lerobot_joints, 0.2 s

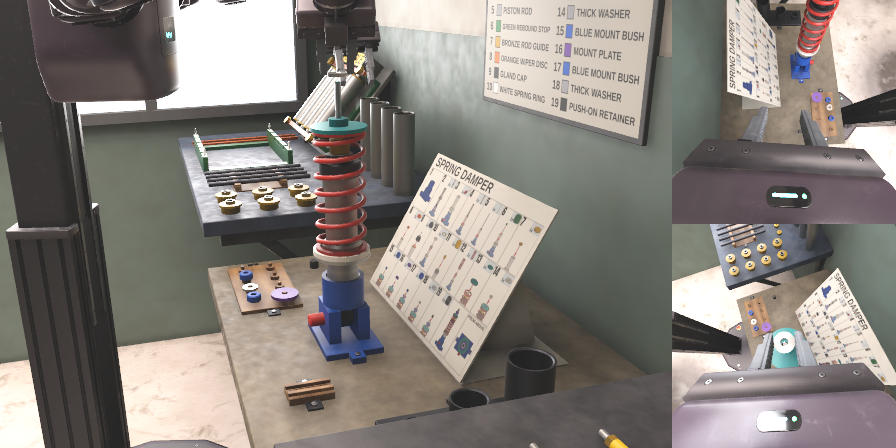R joints 95 68 -76 121 -71 32 -114, 414 -126 471, 0 62 -79, 100 0 0, 30. L joints 93 75 -85 112 -69 28 -127, 455 213 412, 8 -58 -81, -99 -13 0, 47. Torso joints 820. Base. Camera 409 -1225 575, 0 95 -31, 100 -1 -3
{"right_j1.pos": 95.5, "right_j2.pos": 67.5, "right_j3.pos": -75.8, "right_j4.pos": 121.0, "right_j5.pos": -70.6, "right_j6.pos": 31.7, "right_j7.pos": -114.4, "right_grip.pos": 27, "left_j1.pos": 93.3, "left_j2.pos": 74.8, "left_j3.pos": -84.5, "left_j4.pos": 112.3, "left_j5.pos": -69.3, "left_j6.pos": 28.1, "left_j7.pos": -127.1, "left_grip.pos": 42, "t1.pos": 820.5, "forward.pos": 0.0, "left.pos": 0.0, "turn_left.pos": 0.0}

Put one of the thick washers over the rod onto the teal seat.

{"right_j1.pos": 94.9, "right_j2.pos": 67.7, "right_j3.pos": -76.1, "right_j4.pos": 121.1, "right_j5.pos": -70.2, "right_j6.pos": 31.2, "right_j7.pos": -114.8, "right_grip.pos": 17, "left_j1.pos": 93.3, "left_j2.pos": 74.8, "left_j3.pos": -84.5, "left_j4.pos": 112.2, "left_j5.pos": -69.3, "left_j6.pos": 28.1, "left_j7.pos": -127.1, "left_grip.pos": 42, "t1.pos": 820.5, "forward.pos": 0.0, "left.pos": -0.1, "turn_left.pos": 0.0}
